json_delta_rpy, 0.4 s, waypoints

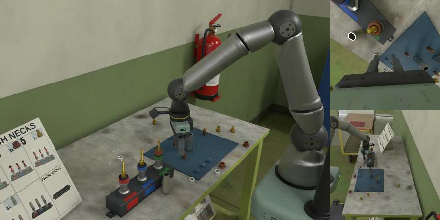R 397 241 934, -3 -4 -100, 74 -68 0, 36. Base. Camera -137 1036 1525, 55 -72 -42, -79 -61 2

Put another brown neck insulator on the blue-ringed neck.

{"arm": {"position": {"x": -84.1, "y": -129.1, "z": -52.8}, "rotation": {"roll": -4.7, "pitch": 4.7, "yaw": -24.7}}, "base": {"forward": 0.0, "left": -0.2, "turn_left": 0.0}}
